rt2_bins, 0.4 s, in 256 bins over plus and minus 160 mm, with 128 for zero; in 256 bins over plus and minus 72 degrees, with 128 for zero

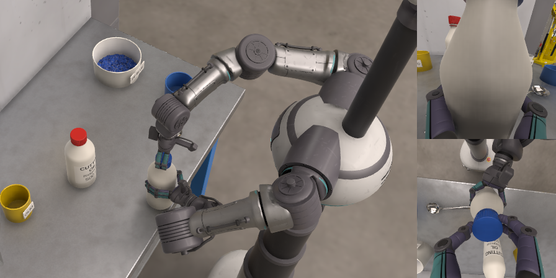R 329 112 189, 0 0 -100, -20 98 0, 28, tips 0 -20 95, 8 19 96, -8 21 96. L 342 108 92, 97 -25 -7, -25 -97 0, 55, tips 0 32 95, 8 -34 96, -8 -34 97. Camera 32 814 1335, 17 -57 -81, -89 -44 13

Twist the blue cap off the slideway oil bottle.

0 128 127 128 128 128 210 213 128 128 128 128 128 128 128 128 128 128 128 128 128 128 128 131 128 128 128 128 128 128 128 128 128
